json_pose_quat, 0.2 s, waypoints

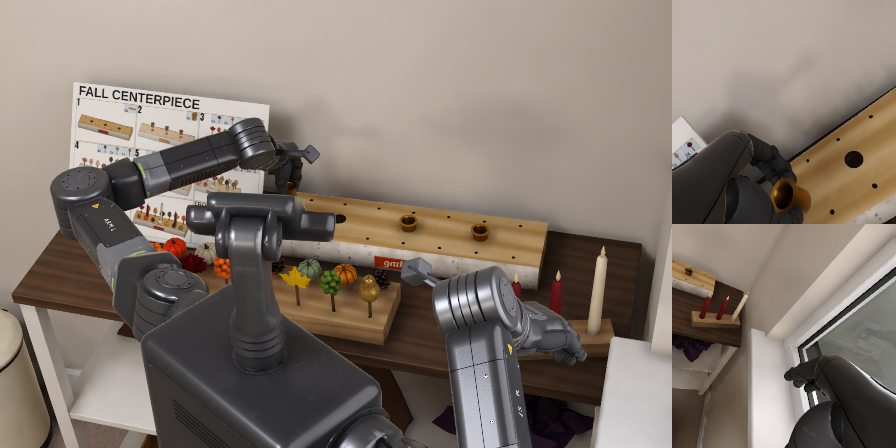R 187 -261 460, 0 0 -100, 100 0 0, 96, tips 15 -12 123, 21 106 124, 4 106 125, -13 107 122, -28 104 102. L 494 525 156, 7 4 -100, -86 -51 -8, 21, tips 15 -27 124, 24 -62 125, 7 -63 125, -10 -42 56, -22 -42 51. Base. Camera -560 -802 1446, 51 58 -63, 72 -69 -6
{"right": {"position": [0.187, -0.261, 0.460], "rotation": [0.000, -0.707, -0.707, -0.001], "gripper": 0.096, "thumb": [0.015, -0.012, 0.123], "index": [0.021, 0.106, 0.124], "middle": [0.004, 0.106, 0.125], "ring": [-0.013, 0.107, 0.122], "little": [-0.028, 0.104, 0.102]}, "left": {"position": [0.494, 0.525, 0.156], "rotation": [0.036, -0.869, 0.493, -0.021], "gripper": 0.021, "thumb": [0.015, -0.027, 0.124], "index": [0.024, -0.062, 0.125], "middle": [0.007, -0.063, 0.125], "ring": [-0.010, -0.042, 0.056], "little": [-0.022, -0.042, 0.051]}, "base": [0.000, 0.000, 0.000]}

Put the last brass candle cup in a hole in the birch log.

{"right": {"rotation": [0.001, -0.707, -0.707, -0.001]}, "left": {"position": [0.544, 0.495, 0.144], "rotation": [0.038, -0.869, 0.494, -0.022], "gripper": 0.006, "thumb": [0.016, -0.040, 0.121], "index": [0.023, -0.055, 0.123], "middle": [0.006, -0.056, 0.122], "ring": [-0.011, -0.042, 0.056], "little": [-0.021, -0.041, 0.052]}}
